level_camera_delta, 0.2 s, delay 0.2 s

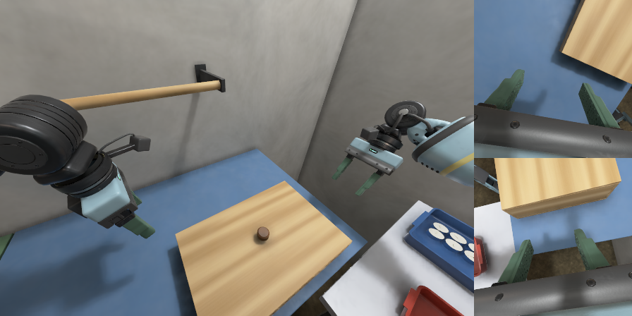R 321 340 317, -47 84 -27, -50 -1 86, 60. L -200 295 185, 13 98 12, 65 1 -76, 79. Base. Head 0 38. Camera 483, 0 61 79, 100 0 0

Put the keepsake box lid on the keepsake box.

done
